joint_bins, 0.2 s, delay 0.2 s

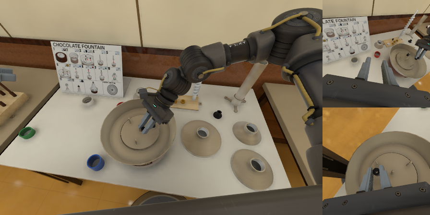R joints 99 19 -109 114 -33 18 -110, 385 34 197, -33 58 -75, 87 50 1, 17. L joints 89 87 -62 115 -58 25 -94, 490 409 389, 54 -61 -57, -75 -66 0, 28. Torso joints 672. Base. Camera 125 -7 641, 62 -6 -78, -9 -100 0

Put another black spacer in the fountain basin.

124 118 131 126 128 124 133 0 128 128 128 127 128 128 127 65 128 128 128 128
